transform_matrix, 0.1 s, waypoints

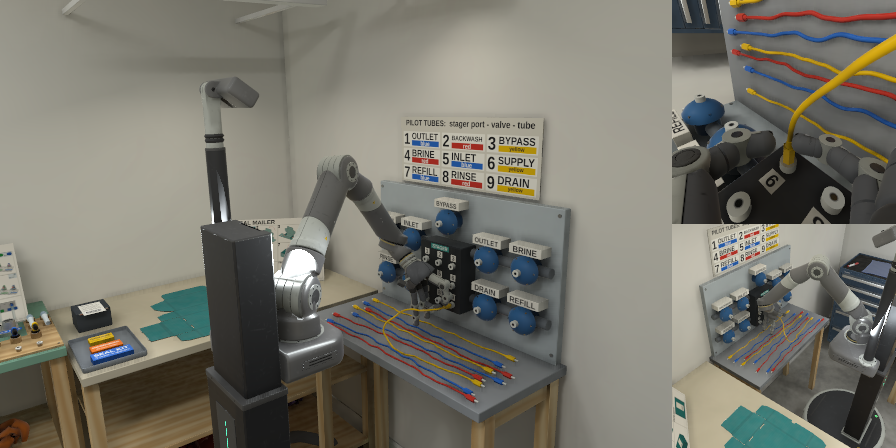R 625 1 121, 19 -67 -71, 0 73 -69, 16, tips 0 -21 158, 30 125 157, 0 18 160, -30 124 157. Base. Camera -611 -1155 810, 56 80 -23, 81 -58 -4
matrix: -0.983 0.003 0.186 0.625 -0.125 0.728 -0.674 0.001 -0.137 -0.686 -0.715 0.121; gripper: 0.016; thumb: 0.000 -0.021 0.158; index: 0.030 0.125 0.157; middle: 0.000 0.018 0.160; ring: -0.030 0.124 0.157
base: 0.000 0.000 0.000

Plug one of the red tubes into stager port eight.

matrix: -0.984 -0.003 0.177 0.601 -0.122 0.734 -0.668 0.022 -0.128 -0.679 -0.723 0.155
